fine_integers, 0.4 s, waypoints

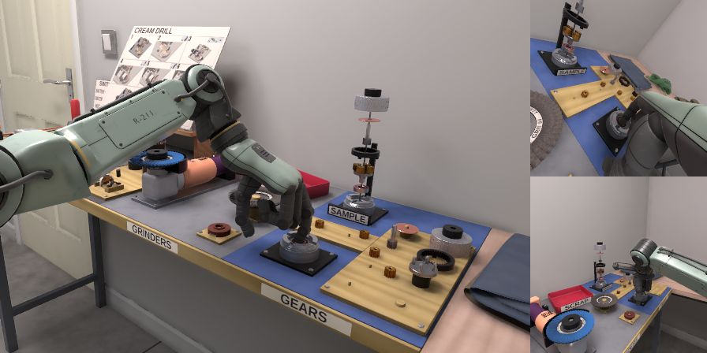R 514 -156 29, 1 -3 -100, 24 -97 3, 45, tips 20 13 146, 19 101 148, 8 52 89, -13 49 80. Base. Camera -44 -458 324, 83 48 -30, 51 -86 5
51356,-15624,2868,30858,3759,77,4478,1966,1282,14577,1889,10146,14797,814,5194,8937,-1344,4861,7959,0,0,0

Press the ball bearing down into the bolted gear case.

51581,-16607,5177,31215,3729,23,3490,2152,2295,12984,1990,9948,14837,816,5233,8892,-1343,4799,7871,36,0,0
